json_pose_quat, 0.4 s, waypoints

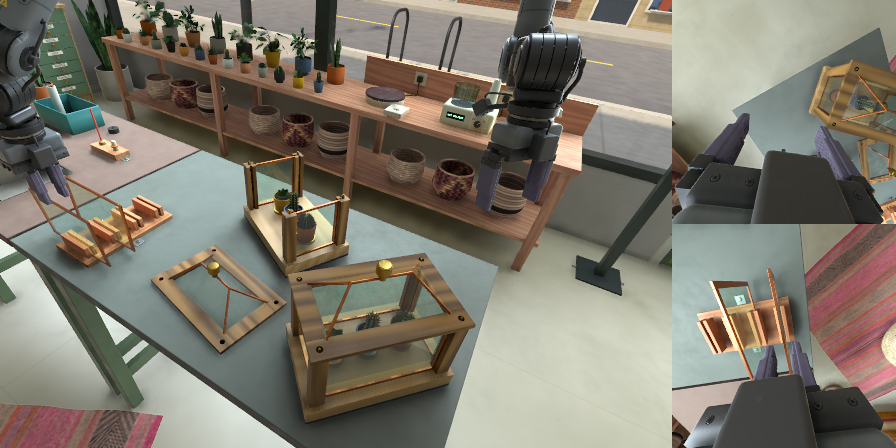R 310 -700 166, 0 0 -100, 87 -50 0, 24. L 421 159 296, 15 6 -99, 35 -94 0, 94. Base. Camera 922 -158 607, -79 5 -61, 0 100 8
{"right": {"position": [0.310, -0.700, 0.166], "rotation": [0.000, 0.866, 0.499, -0.002], "gripper": 0.024}, "left": {"position": [0.421, 0.159, 0.296], "rotation": [0.015, -0.980, -0.179, -0.082], "gripper": 0.094}, "base": [0.000, 0.000, 0.000]}

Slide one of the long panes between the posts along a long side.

{"right": {"position": [0.307, -0.699, 0.146], "rotation": [-0.001, 0.866, 0.499, 0.002]}}
